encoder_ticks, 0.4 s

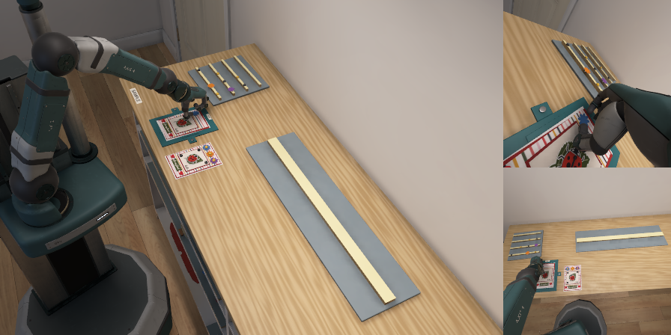R joints -94 21 113 7 0, 2 550 6, 0 1 -100, -8 100 1, 13, tips 17 27 107, 18 67 108, 6 43 73. Torso joints 470. Base. Camera 1040 -139 1063, -51 46 -73, 67 74 0
973,2291,3338,2132,2045,13,17,27,107,18,67,108,6,43,73,470,0,0,2048

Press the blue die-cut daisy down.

974,2289,3337,2136,2045,14,17,27,107,18,67,108,6,43,74,470,0,0,2048
